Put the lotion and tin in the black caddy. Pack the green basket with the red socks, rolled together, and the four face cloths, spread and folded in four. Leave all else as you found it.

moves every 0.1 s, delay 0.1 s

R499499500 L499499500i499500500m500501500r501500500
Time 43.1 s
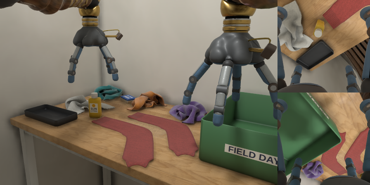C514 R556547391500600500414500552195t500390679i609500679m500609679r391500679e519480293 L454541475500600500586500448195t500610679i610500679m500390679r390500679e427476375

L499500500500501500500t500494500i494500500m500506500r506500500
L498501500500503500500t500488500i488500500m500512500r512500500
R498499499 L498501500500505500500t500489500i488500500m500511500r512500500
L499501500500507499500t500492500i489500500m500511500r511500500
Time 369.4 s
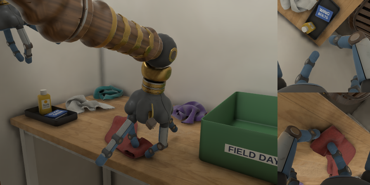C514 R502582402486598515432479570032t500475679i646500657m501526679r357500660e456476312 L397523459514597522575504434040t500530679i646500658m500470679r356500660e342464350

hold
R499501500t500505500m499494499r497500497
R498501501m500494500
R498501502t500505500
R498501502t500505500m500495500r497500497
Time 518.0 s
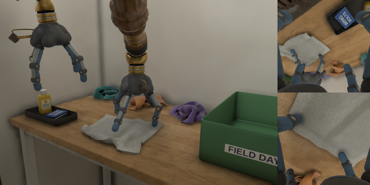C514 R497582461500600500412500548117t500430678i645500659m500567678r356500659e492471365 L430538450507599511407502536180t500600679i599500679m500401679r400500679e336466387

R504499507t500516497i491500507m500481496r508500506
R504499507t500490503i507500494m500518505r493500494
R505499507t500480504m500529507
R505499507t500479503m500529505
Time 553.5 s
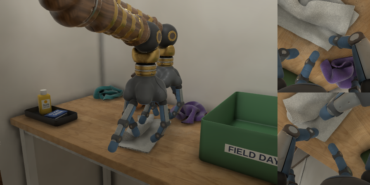C514 R504575411500600500582501443040t500470679i646500658m500530679r354500657e460472322 L522575457500600500418500558039t500530679i642500661m500471679r355500659e440455416

hold
R498499500
hold
hold
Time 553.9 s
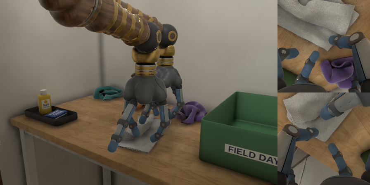C514 R504575411500600500582501443040t500470679i646500658m500530679r354500657e460472322 L523575458500600500418500558039t500530679i642500661m500471679r355500659e441455416

hold
R499501500 L499501499
R499504501 L499503499
R498506501 L499505500
R498507502 L499506500
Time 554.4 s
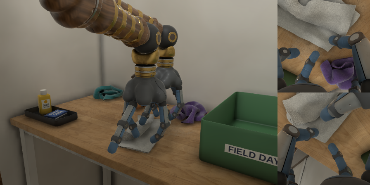C514 R503576412500600500582501443040t500470679i646500658m500530679r354500657e461472322 L523576457500600500419500558039t500530679i642500661m500471679r355500659e441454417

R498508502 L499508500
R497509502 L499509500
R496508502 L497507500
R495506502 L495505501
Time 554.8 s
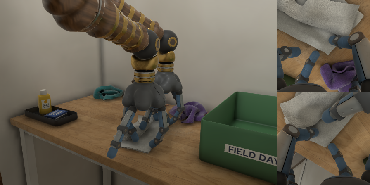C514 R503581413500600500582500443040t500470679i646500658m500530679r354500657e462472324 L523581457500600499418500558039t500530679i642500661m500471679r355500659e445451420

R495504502 L495504501
R496503501 L495502500
hold
Rt500499500
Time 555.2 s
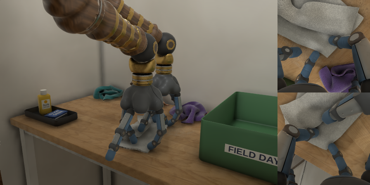C514 R502582413500600500582500443039t500471679i646500658m500529679r354500657e463473324 L521582458500600500418500558039t500529678i642500661m500471679r355500659e445450422

hold
L498500500t500501501
hold
Rt500502500m500497500 Lt500499501i504500497m500503500
Rt500504500m500495500 Lt500496500m500505500
